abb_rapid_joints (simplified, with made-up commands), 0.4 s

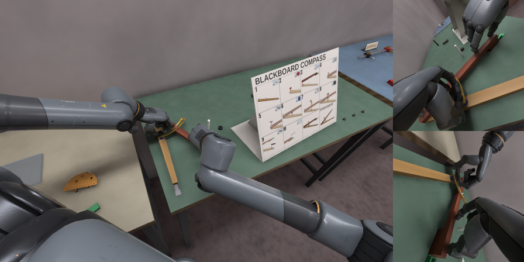R joints 48 17 -76 102 4 -64 22, 497 169 49, 53 -13 -84, 36 93 9, 36, tips 15 11 124, 27 82 125, 6 44 75, -13 40 67. L joints 4 99 -33 124 75 -24 9, 478 348 35, 0 0 -100, -86 51 0, 5, tips 17 -30 107, 25 -59 109, 6 -45 63, -14 -43 56. Torso joints 618. Base. Head 25 49. Camera 119 31 571, 60 28 -75, 42 -91 0
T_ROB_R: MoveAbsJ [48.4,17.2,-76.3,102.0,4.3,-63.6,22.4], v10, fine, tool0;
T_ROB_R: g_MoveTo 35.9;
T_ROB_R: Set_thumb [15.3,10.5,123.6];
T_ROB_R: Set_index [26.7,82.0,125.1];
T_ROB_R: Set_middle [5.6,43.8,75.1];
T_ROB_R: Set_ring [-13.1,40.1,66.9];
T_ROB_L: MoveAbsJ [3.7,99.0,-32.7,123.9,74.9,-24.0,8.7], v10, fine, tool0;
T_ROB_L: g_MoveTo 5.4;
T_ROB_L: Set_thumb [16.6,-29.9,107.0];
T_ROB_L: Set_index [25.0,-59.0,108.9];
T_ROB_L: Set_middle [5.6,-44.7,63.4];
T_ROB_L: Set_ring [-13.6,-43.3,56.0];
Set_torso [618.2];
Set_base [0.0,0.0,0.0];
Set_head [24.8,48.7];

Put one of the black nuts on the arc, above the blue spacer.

T_ROB_R: MoveAbsJ [48.2,17.1,-76.8,100.8,4.7,-62.8,22.4], v20, fine, tool0;
T_ROB_R: g_MoveTo 33.9;
T_ROB_R: Set_thumb [22.3,13.0,124.3];
T_ROB_R: Set_index [26.4,82.3,124.8];
T_ROB_R: Set_middle [5.6,43.8,74.7];
T_ROB_R: Set_ring [-13.1,40.6,66.9];
T_ROB_L: MoveAbsJ [13.1,89.3,-29.2,110.7,112.7,-47.5,-51.1], v150, fine, tool0;
T_ROB_L: g_MoveTo 0.0;
T_ROB_L: Set_thumb [19.8,-39.7,103.3];
T_ROB_L: Set_index [24.0,-50.4,104.6];
T_ROB_L: Set_middle [5.6,-44.8,63.3];
T_ROB_L: Set_ring [-13.5,-43.3,56.0];
Set_torso [617.4];
